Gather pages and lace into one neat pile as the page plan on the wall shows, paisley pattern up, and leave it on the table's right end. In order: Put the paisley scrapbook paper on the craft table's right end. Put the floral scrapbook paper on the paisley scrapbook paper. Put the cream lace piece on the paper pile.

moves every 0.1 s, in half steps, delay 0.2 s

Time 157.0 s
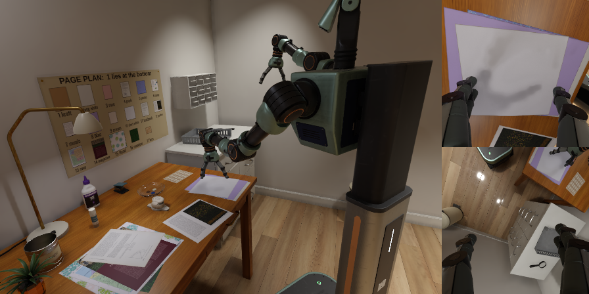C519 R578528628484599502401484494126t500425646i512574647m488574647e618501559 L482641548508600497595492468126t500574646i512427647m488427647e518580480

L438486406
L436490400498496501500
L436496400498496501500
L437498401500496503500
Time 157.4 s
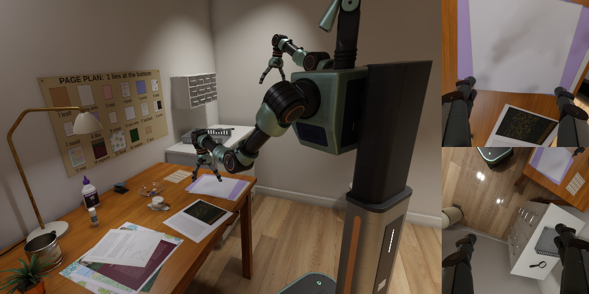C519 R578528628484599502401484494126t500425646i512574647m488574647e618501559 L472638532507600498595493470126t500575646i512426647m488426647e513587467

L436500400501496502500
L438500403501496502500
L437500401500496503500
L437500401500496503500
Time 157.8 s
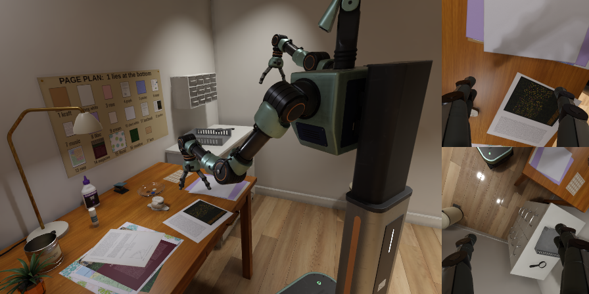C519 R578528628484599502401484494126t500425646i512574647m488574647e618501559 L459638512505600498596495473126t500575646i512426647m488426647e504590450

L436502400500496503500
L436500400501496502500
L438500403501496502500
L438500403500496503500
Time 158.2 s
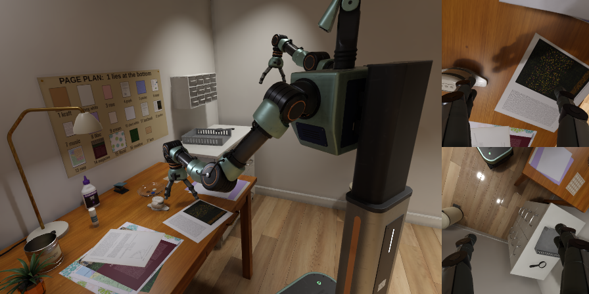C519 R578528628484599502401484494126t500425646i512574647m488574647e618501559 L445638491504600499597496476126t500575646i512426647m488426647e495586432

L440500402500496503500
L439500400500496503500
L438500403501496502500
L438500403500496503500
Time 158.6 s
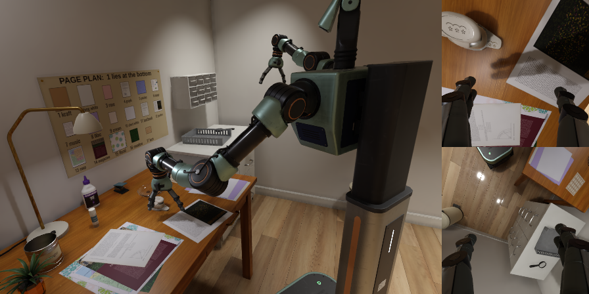C519 R578528628484599502401484494126t500425646i512574647m488574647e618501559 L432639471502600499598497479126t500575646i512426647m488426647e488578417

L440502404500496503500
L441506406500496503500
L447522416
L459540433500498503500
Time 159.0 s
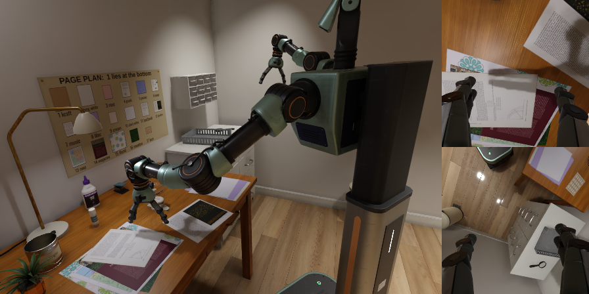C519 R578528628484599502401484494126t500425646i512574647m488574647e618501559 L418640451501600499598499481126t500575646i512426647m488426647e484569408

L475550458
L486548475
L495538488
L500526494
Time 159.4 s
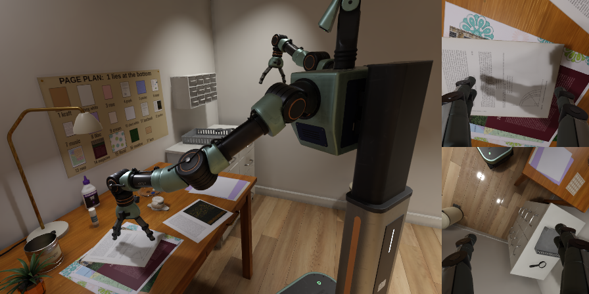C519 R578528628484599502401484494126t500425646i512574647m488574647e618501559 L409647437500600500599500483126t500575646i512426647m488426647e482568412

L503510497
L503502497
hold
Li500500499m500500499
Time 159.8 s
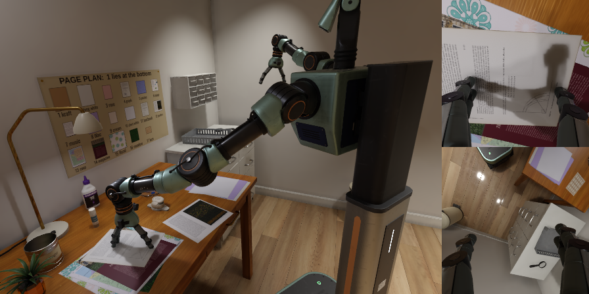C519 R578528628484599502401484494126t500425646i512574647m488574647e618501559 L408653436500600500599500483126t500575646i512426647m488426647e481569418

Lt500495500i500504500m500504500
Lt500487500i500512500m500512500
L505500496i500512500m500512500
L506500498t500488500i500512500m500512500
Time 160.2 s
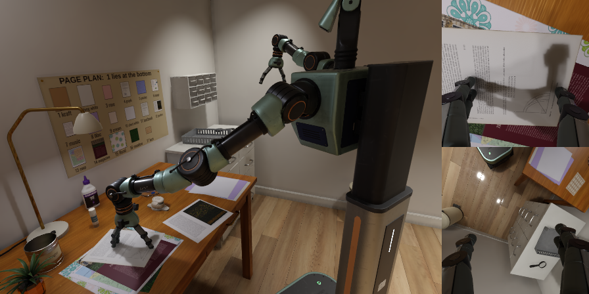C519 R578528628484599502401484494126t500425646i512574647m488574647e618501559 L408653436500600499599500483126t500576645i512427646m488427647e481569418

Lt500491500i500512500m500512500
Lt500492500i500513500m500513500
L504500499t500492500i500513500m500513500
Lt500492500i500513500m500513500
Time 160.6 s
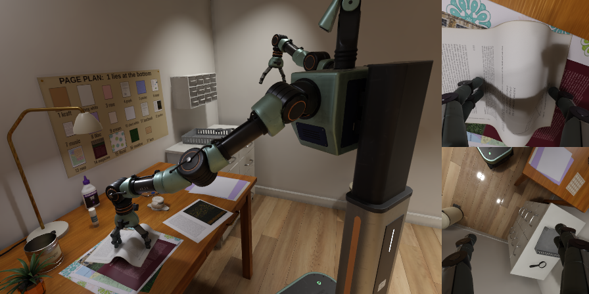C519 R578528628484599502401484494126t500425646i512574647m488574647e618501559 L408653435500600499599500483106t500563645i512440646m488440646e481569418

L506498500t500492501i500513501m500513501
L506496500t500492501i500513501m500513501
L506494500t500491500i500513500m500513500
L506488498t500491500i500512500m500512500
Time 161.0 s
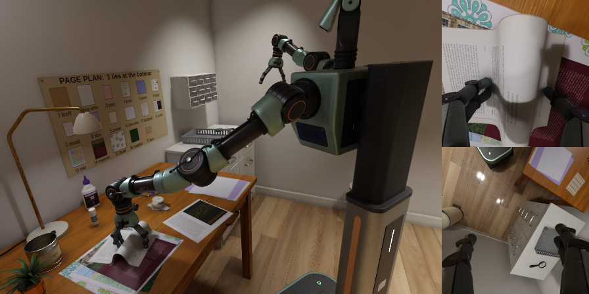C519 R578528628484599502401484494126t500425646i512574647m488574647e618501559 L407653436499600499599501483085t500555645i512453646m488453646e481569417

L504480499t500491500i500510500m500511500
L504472499t500491500i500505500m500505500
L503468500t500490500i500504500m500504500
L504458502t500488500
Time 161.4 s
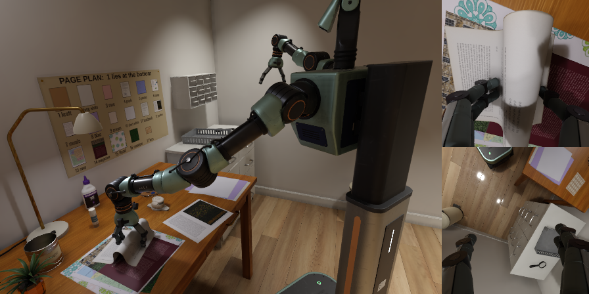C519 R578528628484599502401484494126t500425646i512574647m488574647e618501559 L408651435500600499599500483060t500544646i512467647m488467647e482569416

L506446508t500498500i500504500m500504500
L511426509t500499499i500506499m500506499
L512414511t500499499i500506499m500507499
L510408512
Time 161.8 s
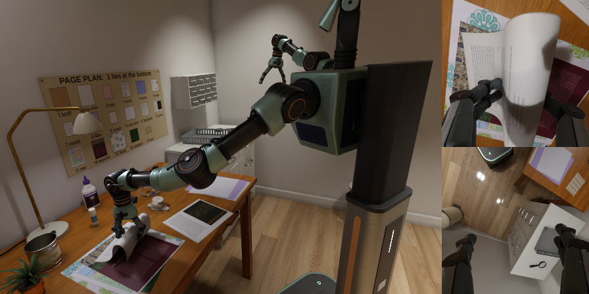C519 R578528628484599502401484494126t500425646i512574647m488574647e618501559 L408643436500600499599500483045t500533646i512471647m488471647e481566410

L509416511
L508432509i500502500m500502500
L508446506
L505464503
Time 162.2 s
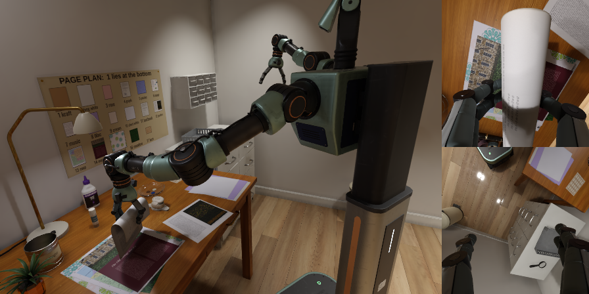C519 R578528628484599502401484494126t500425646i512574647m488574647e618501559 L409626439499600499599500483039t500533645i512477646m488477646e480558402

L504474502
Lt500500501
hold
Li500500501
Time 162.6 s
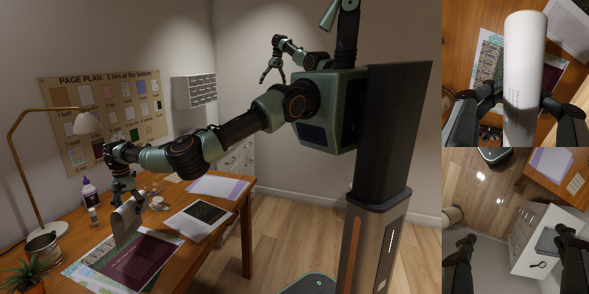C519 R578528628484599502401484494126t500425646i512574647m488574647e618501559 L410618440500600499599500483037t500533645i512478646m488479646e478553400

hold
hold
Li500501500
L506496498
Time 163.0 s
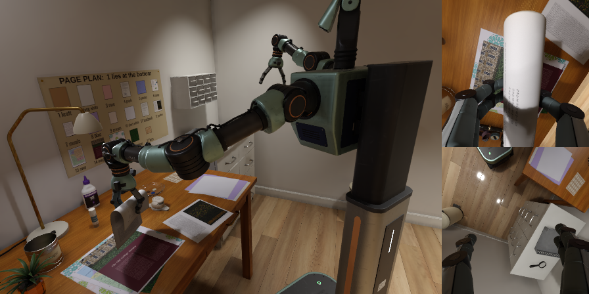C519 R578528628484599502401484494126t500425646i512574647m488574647e618501559 L410618440500600499599500483037t500533646i512478647m488479646e478553399

L507496499
hold
hold
hold
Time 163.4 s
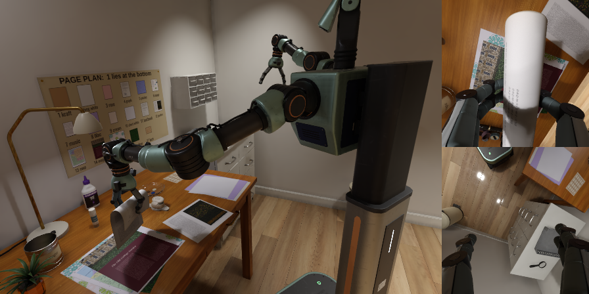C519 R578528628484599502401484494126t500425646i512574647m488574647e618501559 L410618440500600499599500483037t500533646i512478647m488479646e478552399

hold
L512498511501500502500
L522498529501502502500
L536498551503504503500
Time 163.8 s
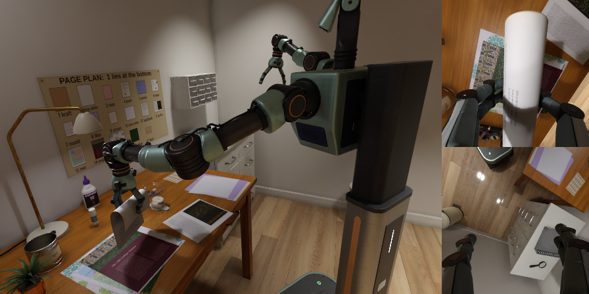C519 R578528628484599502401484494126t500425646i512574647m488574647e618501559 L410618440500600499599500483037t500533646i512478647m488479646e478552399

L545498572501506504500
L553498584501506504500
L558500595501506504500
L558500595503508503500
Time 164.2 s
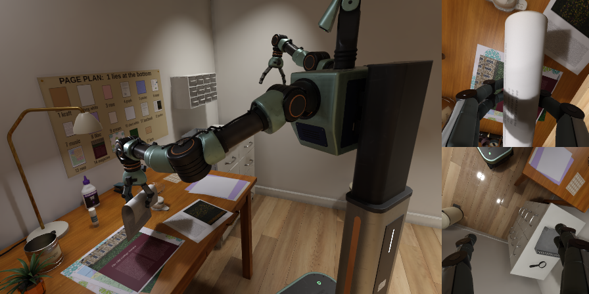C519 R578528628484599502401484494126t500425646i512574647m488574647e618501559 L417618452498600500598502480037t500533646i512478647m488479646e479555399

L558500593503508503500
L558500593501508504500
L559500594501506504500
L558500595502506506500
